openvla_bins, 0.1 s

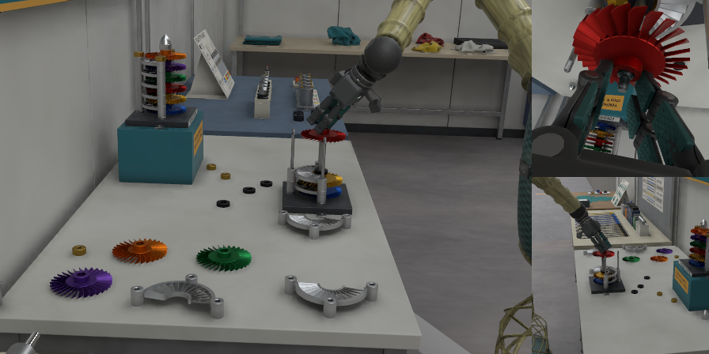R 138 -140 1680, -57 61 56, -53 25 -81, 27. Base. Camera 579, 3 -95 -30

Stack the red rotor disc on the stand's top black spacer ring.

128 143 133 128 128 128 0 128 128 128
